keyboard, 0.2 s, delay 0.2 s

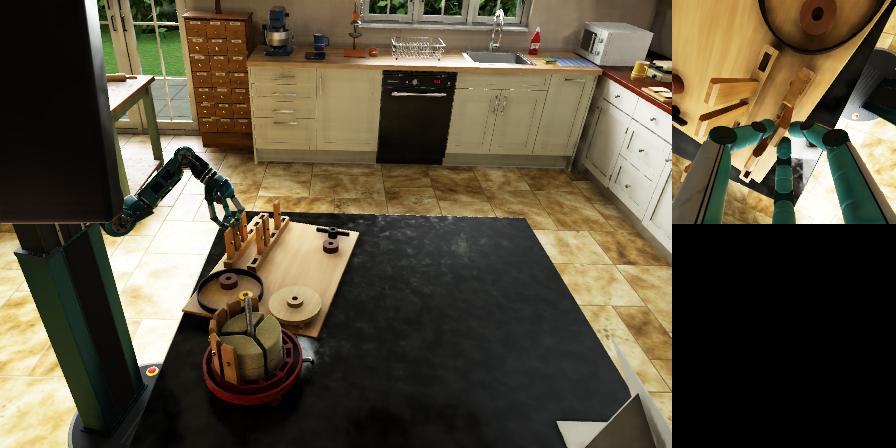R -320 822 1324, 24 97 -6, -93 25 25, 15, tips 0 -21 153, 13 7 153, -11 6 153. Base. Camera 952, 1 53 85, 100 -2 0

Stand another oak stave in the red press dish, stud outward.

> r4 x3 thumb 0 21 -13 index -25 -15 -22 middle 24 -15 -24
